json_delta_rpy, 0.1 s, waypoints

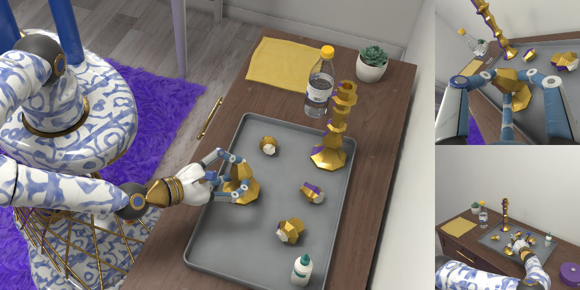R 521 152 918, 29 91 -29, 39 -39 -83, 43, tips 0 -30 146, 24 14 145, -26 15 146. Base. Camera 939 -371 1835, -42 47 -77, 74 67 0

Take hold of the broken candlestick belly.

{"arm": {"position": {"x": -8.7, "y": 10.6, "z": -1.9}, "rotation": {"roll": 10.7, "pitch": 12.0, "yaw": -6.6}, "grip": 0.20, "thumb": {"thumb_x": 0.0, "thumb_y": 7.7, "thumb_z": -2.6}, "index": {"index_x": -7.2, "index_y": -4.6, "index_z": -3.2}, "middle": {"middle_x": 9.1, "middle_y": -8.8, "middle_z": -4.0}}, "base": {"forward": 0.0, "left": -0.7, "turn_left": 0.0}}
